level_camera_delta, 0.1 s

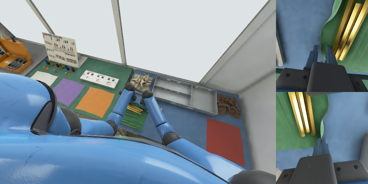R 65 852 347, 0 100 0, 32 0 95, 2. L -59 870 413, 0 100 0, -40 0 -92, 24. Base. Camera 896, 0 86 51, 100 0 0

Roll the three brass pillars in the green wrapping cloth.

R500500500500500500498 L499507502500500500500 B500500500
